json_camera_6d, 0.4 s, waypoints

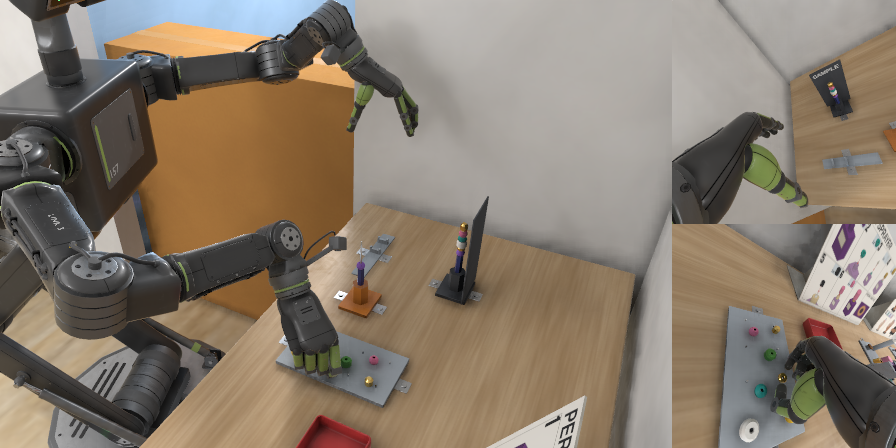R -26 238 953, 2 83 56, 49 48 -73, 13, tips 18 28 106, 17 67 108, 7 44 74, -10 40 66, -21 39 60. L 89 -190 1126, 1 83 56, -99 -7 12, 96, tips 15 12 123, 21 -106 124, 4 -106 125, -13 -107 122, -28 -104 102. Base. Camera 1515, -1 -83 -56
{"right": {"position": [-0.026, 0.238, 0.953], "rotation": [0.872, -0.285, 0.397, 0.489, 0.477, -0.730], "gripper": 0.013, "thumb": [0.018, 0.028, 0.106], "index": [0.017, 0.067, 0.108], "middle": [0.007, 0.044, 0.074], "ring": [-0.010, 0.040, 0.066], "little": [-0.021, 0.039, 0.060]}, "left": {"position": [0.089, -0.190, 1.126], "rotation": [-0.140, 0.553, -0.822, -0.990, -0.072, 0.120], "gripper": 0.096, "thumb": [0.015, 0.012, 0.123], "index": [0.021, -0.106, 0.124], "middle": [0.004, -0.106, 0.125], "ring": [-0.013, -0.107, 0.122], "little": [-0.028, -0.104, 0.102]}, "base": [0.000, 0.000, 0.000]}

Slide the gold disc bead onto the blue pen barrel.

{"right": {"position": [-0.026, 0.241, 0.955], "rotation": [0.872, -0.286, 0.397, 0.489, 0.477, -0.730], "gripper": 0.014, "thumb": [0.017, 0.027, 0.106], "index": [0.017, 0.067, 0.108], "middle": [0.007, 0.044, 0.073], "ring": [-0.010, 0.040, 0.065], "little": [-0.021, 0.039, 0.060]}, "left": {"position": [0.089, -0.190, 1.126], "rotation": [-0.140, 0.552, -0.822, -0.990, -0.071, 0.121], "gripper": 0.096, "thumb": [0.015, 0.012, 0.123], "index": [0.021, -0.106, 0.124], "middle": [0.004, -0.106, 0.125], "ring": [-0.013, -0.107, 0.122], "little": [-0.028, -0.104, 0.102]}, "base": [0.000, 0.000, 0.000]}
